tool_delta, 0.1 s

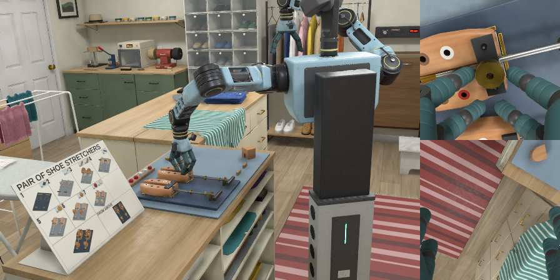R 345 230 2011, 0 100 0, -100 0 -9, 112, tips 19 -66 131, 19 66 131, -19 66 131, -19 -66 131. L -145 643 1621, 0 100 0, 79 0 -62, 30, tips 19 23 131, 19 -23 131, -19 -12 128, -19 13 128. Base. Camera 1605, -2 31 95, 100 5 0

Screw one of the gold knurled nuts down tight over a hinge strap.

R499500500500500500500 L504510499500500429501t500501500i500499500m500491503r500508503 B500500500
